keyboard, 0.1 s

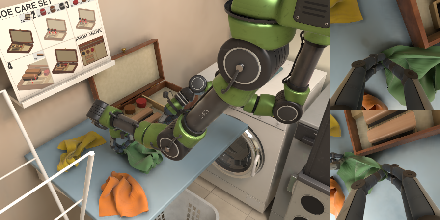R -9 849 1061, -38 92 12, 75 22 63, 0, tips 0 -5 145, 12 2 146, -12 3 147. L -182 899 977, -5 99 15, 96 1 27, 0, tips 0 3 145, 12 -7 147, -12 -8 146. Base. Camera 1815, 0 59 81, 100 1 0

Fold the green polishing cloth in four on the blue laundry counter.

R> d4 r8 w4 i1 q2 j1 L> d6 r12 s1 i1 q1
